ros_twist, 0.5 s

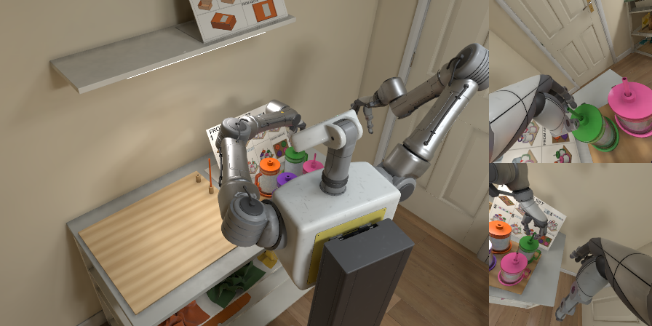R 489 -465 386, 0 0 -100, 100 0 0, 104, tips 9 -10 133, 25 112 135, 7 113 135, -11 113 131. L 664 -287 228, 1 -3 -100, -26 96 -3, 21, tips 16 -32 134, 26 -69 135, 7 -69 135, -11 -43 72. Base. Camera -547 536 1320, 69 -33 -64, -42 -91 1

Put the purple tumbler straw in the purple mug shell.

right_twist: {linear: {x: 0.000, y: 0.000, z: 0.000}, angular: {x: 0.00, y: 0.00, z: 0.00}}
right_gripper: {position: 0.104}
right_thumb: {thumb_x: 0.000, thumb_y: 0.000, thumb_z: 0.000}
right_index: {index_x: 0.000, index_y: 0.000, index_z: 0.000}
right_middle: {middle_x: 0.000, middle_y: 0.000, middle_z: 0.000}
right_ring: {ring_x: 0.000, ring_y: 0.000, ring_z: 0.000}
left_twist: {linear: {x: -0.009, y: 0.114, z: 0.092}, angular: {x: 0.00, y: 0.00, z: -0.10}}
left_gripper: {position: 0.023}
left_thumb: {thumb_x: 0.000, thumb_y: 0.002, thumb_z: 0.000}
left_index: {index_x: 0.000, index_y: 0.000, index_z: 0.000}
left_middle: {middle_x: 0.000, middle_y: 0.000, middle_z: 0.000}
left_ring: {ring_x: 0.000, ring_y: 0.000, ring_z: 0.000}
cmd_vel: {linear: {x: 0.000, y: 0.000}, angular: {z: 0.000}}
